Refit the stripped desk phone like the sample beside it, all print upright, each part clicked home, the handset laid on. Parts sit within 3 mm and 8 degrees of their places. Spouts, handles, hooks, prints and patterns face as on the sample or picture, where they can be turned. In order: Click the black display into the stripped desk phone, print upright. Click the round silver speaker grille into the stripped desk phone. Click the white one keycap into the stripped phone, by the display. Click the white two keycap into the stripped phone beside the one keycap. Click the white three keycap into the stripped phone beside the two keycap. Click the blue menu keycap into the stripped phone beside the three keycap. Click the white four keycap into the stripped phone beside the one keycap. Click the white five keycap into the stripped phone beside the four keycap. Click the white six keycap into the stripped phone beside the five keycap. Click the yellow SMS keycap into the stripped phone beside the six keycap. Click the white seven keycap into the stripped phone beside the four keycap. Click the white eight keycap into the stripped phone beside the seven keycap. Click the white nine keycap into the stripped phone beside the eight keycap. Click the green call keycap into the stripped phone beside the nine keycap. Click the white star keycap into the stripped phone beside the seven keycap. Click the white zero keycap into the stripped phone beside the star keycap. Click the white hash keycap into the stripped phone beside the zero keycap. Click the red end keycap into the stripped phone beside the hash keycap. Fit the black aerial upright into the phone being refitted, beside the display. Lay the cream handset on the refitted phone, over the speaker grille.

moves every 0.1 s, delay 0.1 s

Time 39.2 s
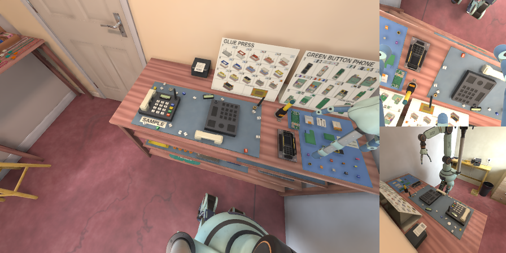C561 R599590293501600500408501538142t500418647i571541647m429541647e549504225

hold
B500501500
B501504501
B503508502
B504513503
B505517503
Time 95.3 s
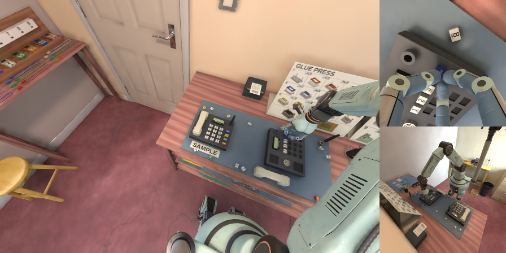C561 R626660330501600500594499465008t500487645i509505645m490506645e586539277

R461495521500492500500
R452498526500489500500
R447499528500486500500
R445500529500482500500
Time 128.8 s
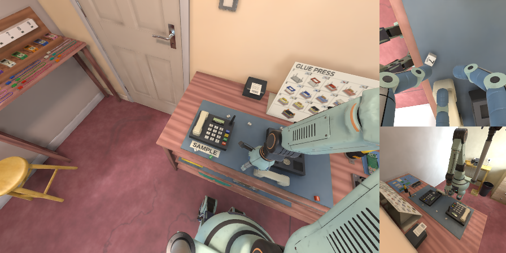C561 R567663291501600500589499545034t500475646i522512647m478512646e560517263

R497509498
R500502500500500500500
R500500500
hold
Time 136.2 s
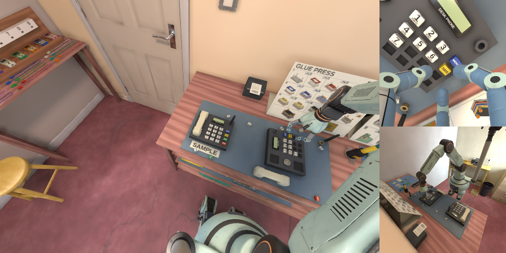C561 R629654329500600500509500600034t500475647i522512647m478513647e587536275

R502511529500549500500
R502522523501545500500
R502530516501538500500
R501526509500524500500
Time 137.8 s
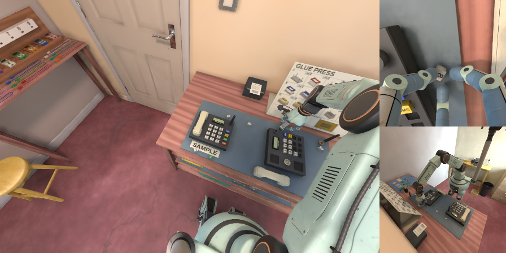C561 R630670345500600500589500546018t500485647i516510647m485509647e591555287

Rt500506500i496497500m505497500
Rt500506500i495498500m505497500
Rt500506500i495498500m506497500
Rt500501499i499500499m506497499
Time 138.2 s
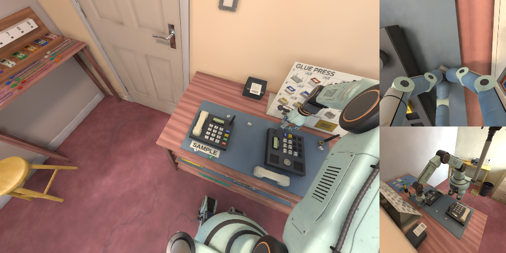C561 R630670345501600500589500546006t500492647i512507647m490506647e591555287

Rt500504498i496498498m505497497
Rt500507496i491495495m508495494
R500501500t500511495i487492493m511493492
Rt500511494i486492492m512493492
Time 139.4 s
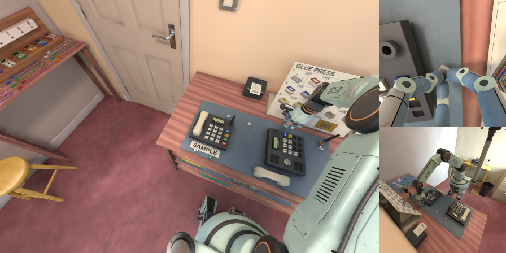C561 R630664344501600500583500555006t500493647i512508648m491505647e589550285

R500480480500453500500
R500487476500451500500
R500494471500450500500
R500499468500450500500
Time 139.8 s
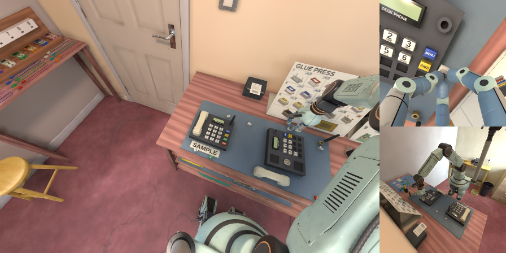C561 R630656335500600500531500595006t500493647i512508648m491505647e588541279

R501500468500450500500
R500500469500450500500
R500501473500449500500
R500502477499450500500
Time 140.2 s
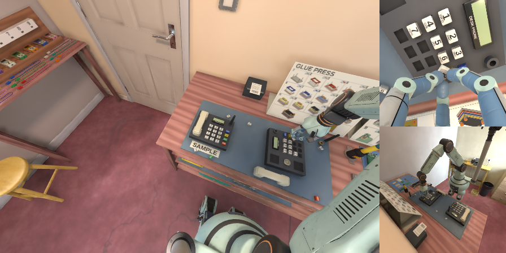C561 R630655322500600501458499591006t500493647i512508648m491505647e587534272

R500505482499455500500
R500507488500462500500
R500507493500476500500
R500506496500488500500
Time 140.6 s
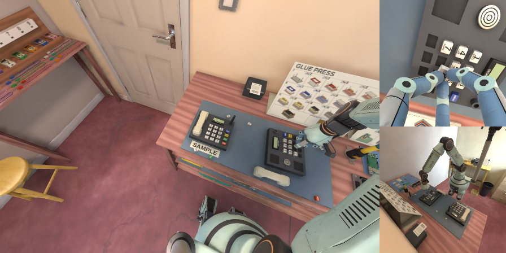C561 R630657314500600500410500544006t500493647i512508648m491505647e588532269

R501504499
hold
hold
hold
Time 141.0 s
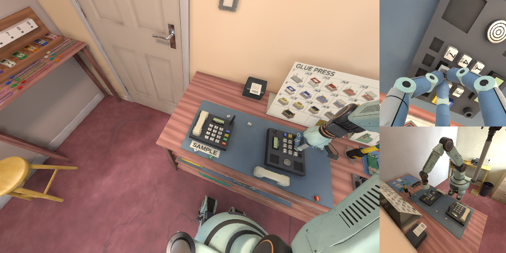C561 R631659313500600500406500535006t500493647i512508648m491505647e588532269

R501504500500499500500
R502509499500498499500
R501510499
R500508500500500500500
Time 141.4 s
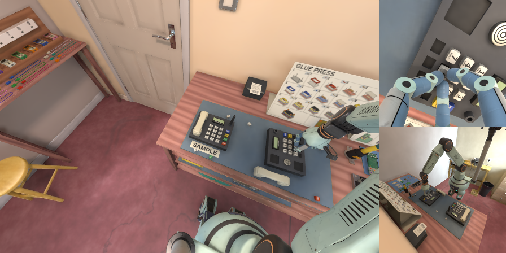C561 R631661312500600500406500533006t500493647i512508648m491505647e589533270

R500510500
R500514500
R500515500
hold
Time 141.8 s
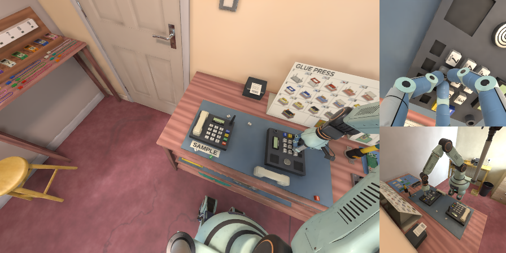C561 R632663313501600501406500533006t500493647i512509647m491506647e591535271

R500508500
R500501500
R500499500
hold
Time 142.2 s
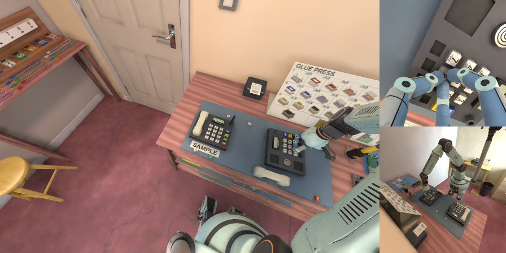C561 R631663312500600500406500533006t500493647i512508647m491505647e590535270

hold
R500493500t500507496i489492494m511494494
R499488500t500497498i497497497m501499497
R493489500500501500500t500486500i506502499m491505499
R484495500500502500500t500483500i509505499m487507499
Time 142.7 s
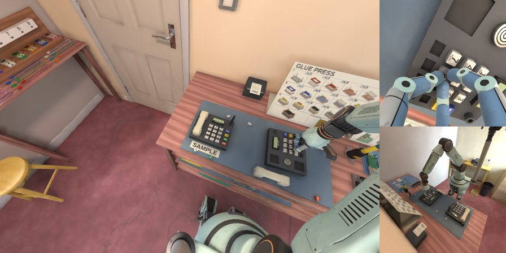C561 R631660312500600500406500533006t500492646i512508647m491505647e589533269

R467499500500504500500t500486501
R452500501500506500500m493504501
R441500501500509500500
R436501501500511500500i501500500
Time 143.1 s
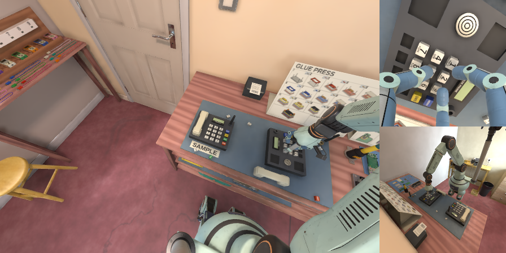C561 R617659313501600500408500539032t500476646i520512646m479512646e582529269

R435501500499514501500
R435500500499516501500
R436500501500517501500
R436500501500518501500
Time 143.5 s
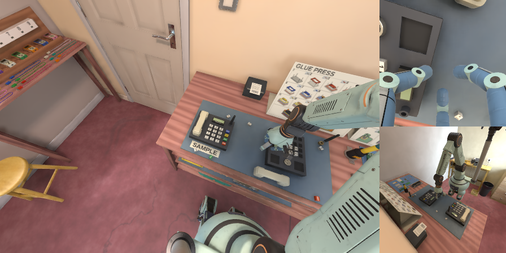C561 R589659313501600500418501557033t500475646i521512646m479512646e569523269

R435500501500519501500
R436501501500519501500
R435500501500519501500
R435500502500519501500
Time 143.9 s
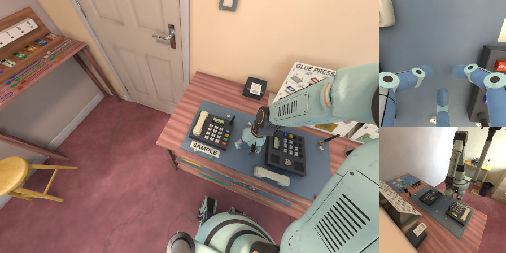C561 R561659313501600500436500577033t500475646i521512646m479512646e556521269

R436500502500517501500
R436501502500515501500
R435501502500513501500
R437502502500511501500
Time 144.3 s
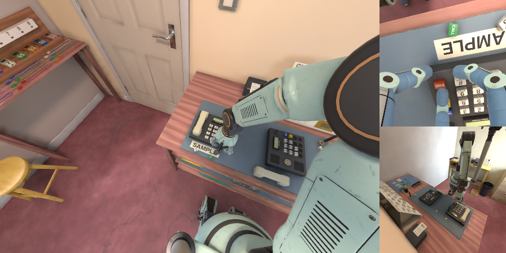C561 R532659314501600500459500591033t500475646i521512646m479512646e543521270

R445509502500508501500
R455517502500506501500
R471519502
R487516501500501501500
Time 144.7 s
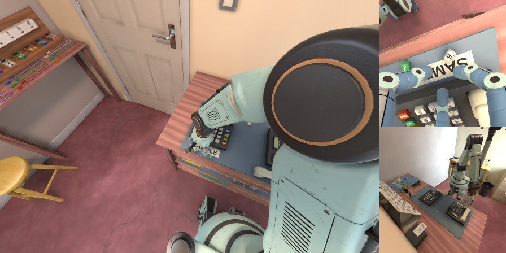C561 R508663314501600500471500596033t500475646i521512646m479512646e531525274

R496509500
hold
hold
hold
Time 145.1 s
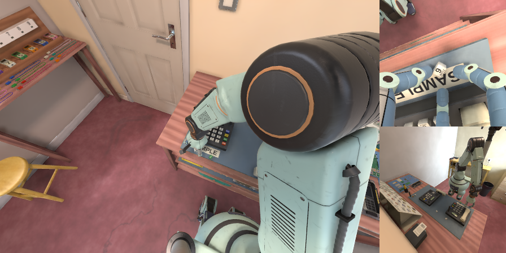C561 R505667314500600500472500596033t500475646i521512646m479512646e528528277

R500504500500501500500t500505500i496498500m504498500
R499508500500502500500
R499507500t500505500i496498500m504498500
R500504500t500505500i496498500m504498500
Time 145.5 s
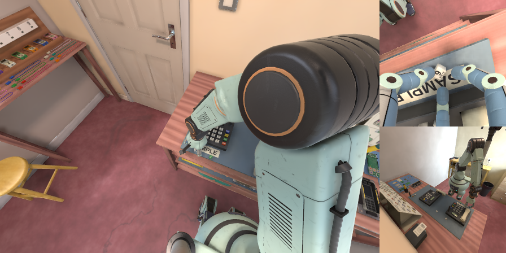C561 R504669314500600500474500596026t500479646i519511646m482511647e527529278

Rt500505500i496498500m504498500
Rt500505500i496498500m504498500
Rt500505500i496497500m504497500
Rt500505500i496497500m504497500
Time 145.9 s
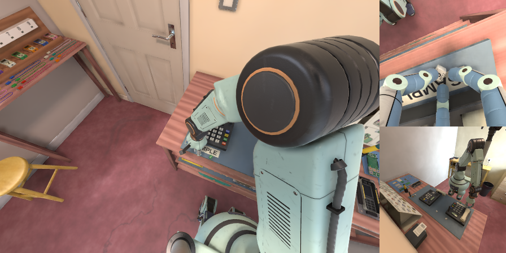C561 R504670314500600500474500596016t500485647i514509647m486508647e527530279

Rt500505500i496497500m504497500
Rt500505500i495498500m505498500
Rt500505500i495498500m505498500
Rt500501500i499500500m501500500
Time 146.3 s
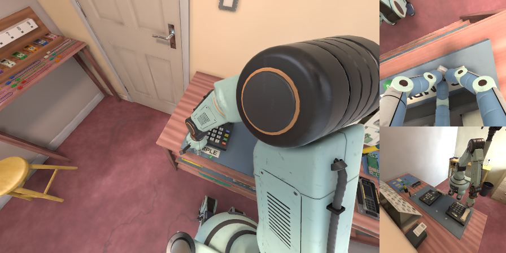C561 R504670314500600500474500596006t500491647i510506647m490506647e527530279

R500501500t500503498i495497497m505497497
R500501500t500506496i491494494m509494494
Rt500509494i488493492m512493492
Rt500509495
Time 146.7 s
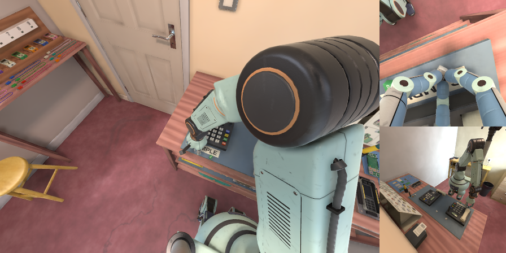C561 R504670314500600500474500596006t500490647i510506647m490506647e527530279

R500499500
R500493500
R501484500
R506471499500502500500
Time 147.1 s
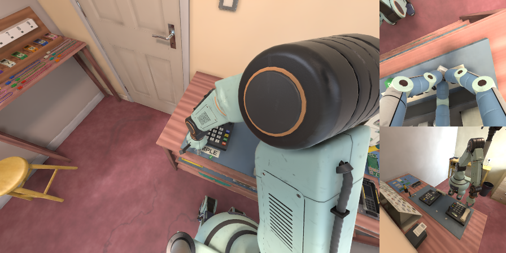C561 R504668314500600500474500596006t500491646i510506647m490506647e527529278

R513464500500505500500
R528469500499511500500
R541481501499517500500
R552491502500523499500
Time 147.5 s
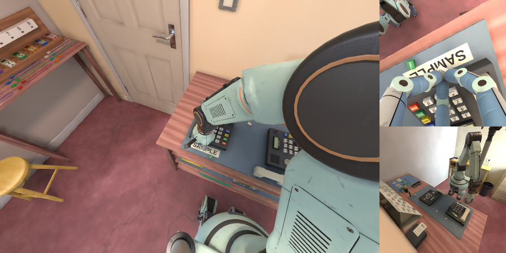C561 R513655314500600500486500599006t500491646i510506647m490506647e534521270

R558498502500527499500
R561500501500530500500
R561500502500531500500
R561500502500531499500
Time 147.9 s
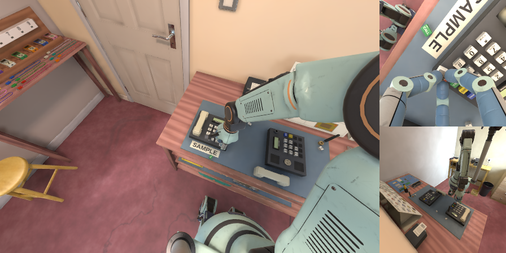C561 R539653315499600500527500596006t500491646i510506647m490506647e546518266

R561501502499532499500
R560500502499532499500
R561500502500532499500
R561500502500531499500
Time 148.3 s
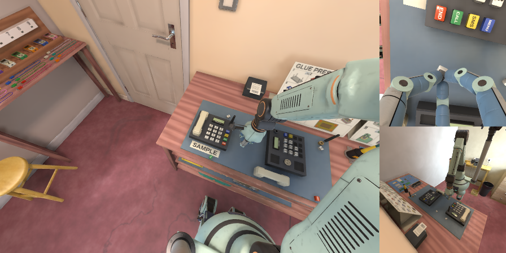C561 R565653316499600500568501573006t500491646i510506647m490506647e557519266

R562500503500531499500
R561501503500531499500
R561501503500531499500
R560500502500531499500
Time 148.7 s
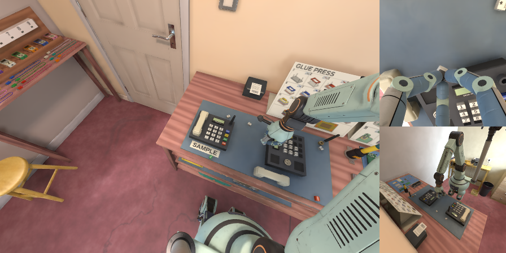C561 R593653317499600500594501533006t500491646i510506647m490506647e568522267

R560500502500531499500
R560500503499529499500
R559501503499527499500
R551506502500522499500
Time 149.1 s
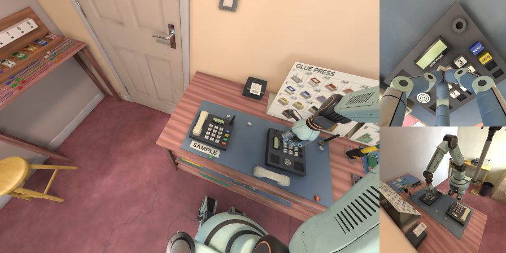C561 R619653318499600500599501488006t500491646i510506647m490506647e580527269

R539510501500515499500
R523512501500509499500
R511513501
R503508501501501499500
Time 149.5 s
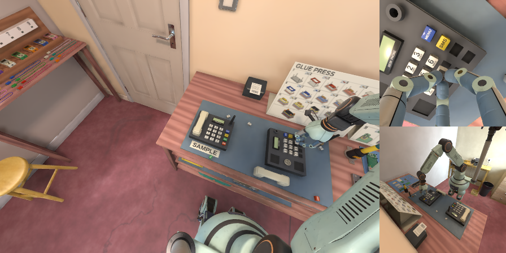C561 R634658318499600500595501468006t500491646i510506647m490506647e589535271

hold
hold
R501504499500501499500
R502509499500503499500
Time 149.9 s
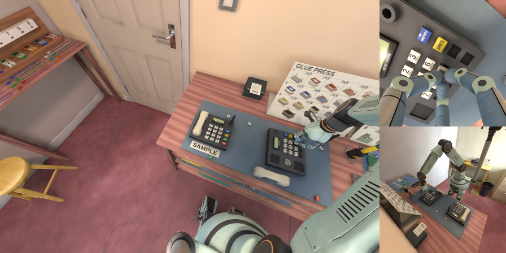C561 R634659318500600501594500467006t500491646i510506647m490506647e590536272

R501509500500502499500
R501508500
R500510500
R500513500
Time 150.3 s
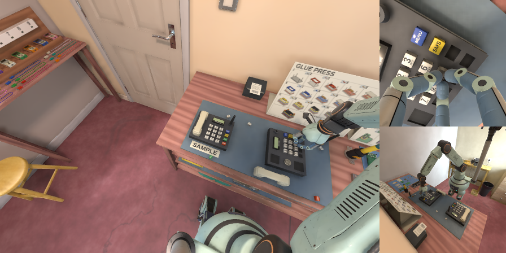C561 R635663318501600500594499465006t500490646i510506647m490506647e591538273

R500515500
hold
R500507500
R500500500
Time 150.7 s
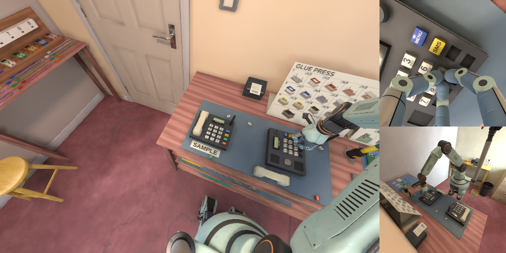C561 R635663319502600501594499465006t500491646i510506646m490506646e592538274

R500499500
hold
hold
R500496500t500507496i490495494m510494494
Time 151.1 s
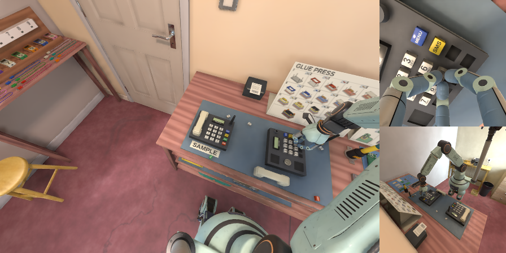C561 R635663318501600500594499465006t500490646i510506647m490506647e591538273

R499493500t500498498i498499497m502499497
R493490499t500488500i508505500m492505500
R484490498500501500500t500485500i511507500m489507500
R467495495500502500500
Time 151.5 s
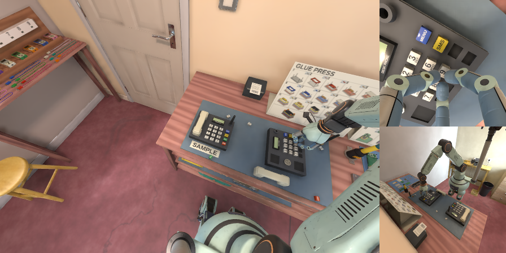C561 R633660318501600501594499465014t500484646i513507645m488507645e590536272

R453499493500503500500
R443500492500504500500
R438501491500505501500
R436501490500506501500
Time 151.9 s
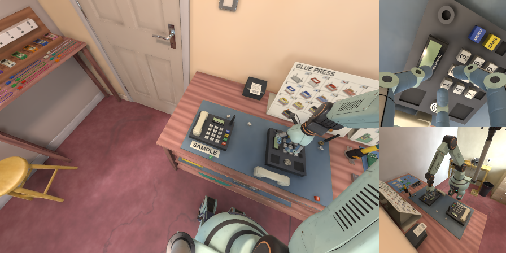C561 R611659315502600501592499460033t500475646i521512646m479512646e580529270

R437500491499507501500
R437500491499508501500
R437501491500508501500
R437500491500508501500
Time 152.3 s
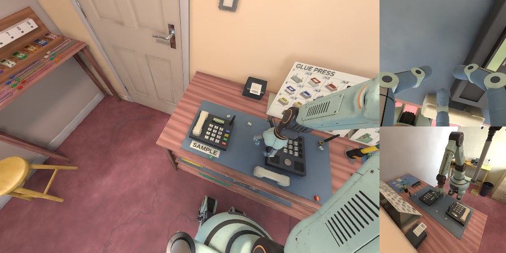C561 R583659311501600500587499450034t500475646i521512646m479512646e568522268

R437500491500508501500
R437501491499508501500
R437503491499507501500
R437507492500506501500
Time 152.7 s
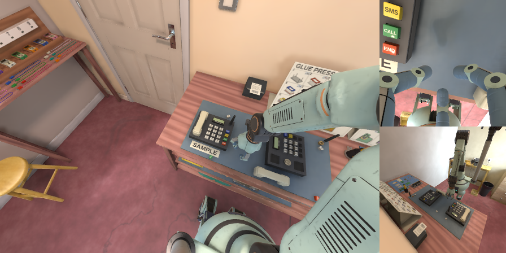C561 R555659307501600500580499440034t500475646i521512646m479512646e555519267

R439511492500505501500
R446514493500503501500
R457516495500502501500
R473513497500502501500
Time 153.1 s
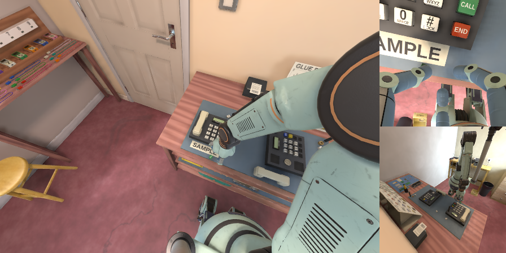C561 R530664303501600500577499436034t500475646i521512646m479512646e543520270

R487508499
hold
R499501500
hold
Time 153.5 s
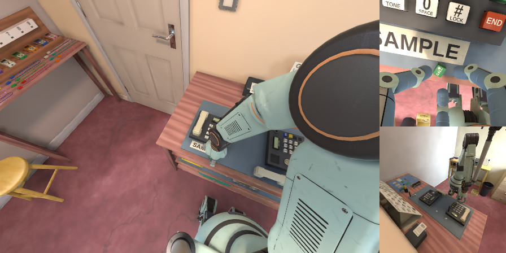C561 R525667302500600500576500435034t500475646i521512646m479512646e538523273

hold
R500504500t500504500i497498500m504498500
R500508499
R499507499i497498500m504498500
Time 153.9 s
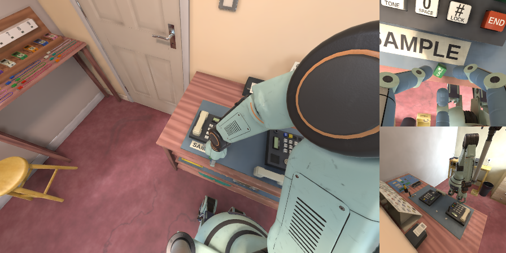C561 R525668302500600500576500434031t500477646i520512646m480511646e538523274

R500504500t500504500i496498500m504498500
R500502500i496498500m504498500
Rt500504500m504498500
Rt500504500i496498500m504498500
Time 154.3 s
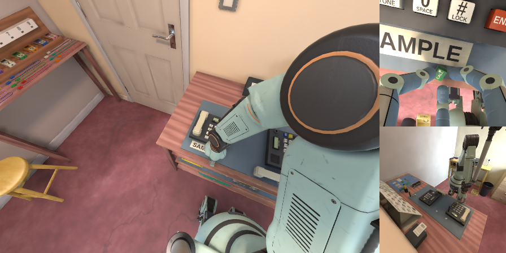C561 R525670302500600500576500435021t500481646i516509646m485509647e538525275

Rt500504500i496498500m504497500
Rt500504500i496498500m504497500
Rt500504500i496498500m504497500
Rt500504500i496498500m505498500
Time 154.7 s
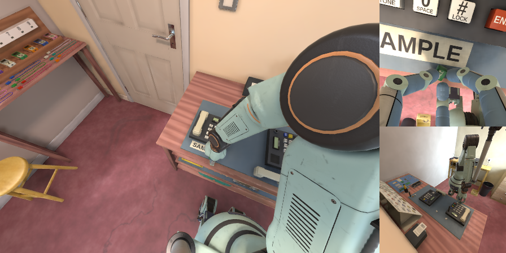C561 R525670302500600500576500435011t500486646i512507646m489506647e538525275

Rt500504500i496497500m505498500
Rt500504501i496497500m505497500
Rt500501499i498498498m502498498
Rt500504497i494496496m506495495
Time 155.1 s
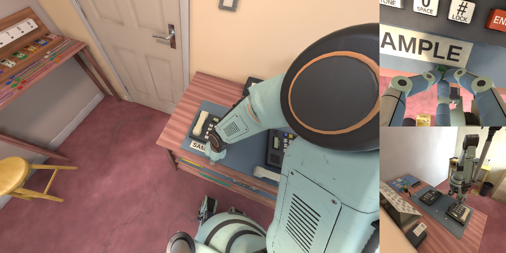C561 R525670302500600500576500435006t500489648i510506648m492505648e538525275

Rt500507495i490494493m510493492
Rt500509495i488494493m512493492
hold
R500496500
R500489500m511493493
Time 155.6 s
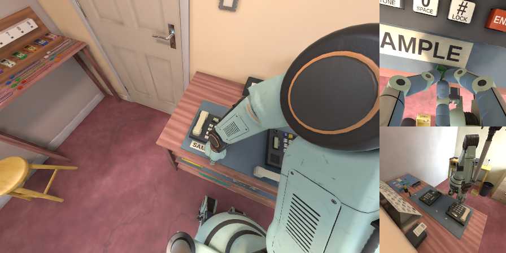C561 R525670302500600500576500435006t500488646i510506647m492505647e538525275

R503478500
R508466501
R519466504500499500500
R534476507499498500500
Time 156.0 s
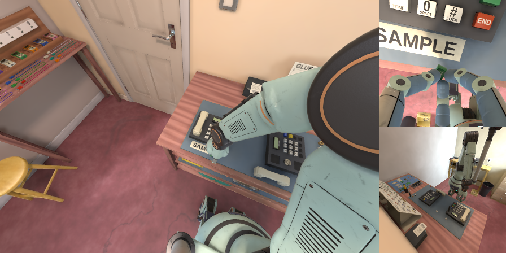C561 R526660302500600500576500435006t500488646i510506647m492505647e541519267

R546487510499497500500
R555495512500496500500
R559499513500495500500
R560500513500495499500
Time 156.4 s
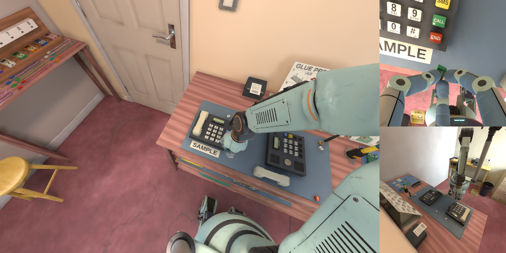C561 R545653306500600500578500438006t500488646i510506647m492505647e550515262

R560501513500494499500
R560501512500492499500
R560500512500491499500
R560500513500491499500
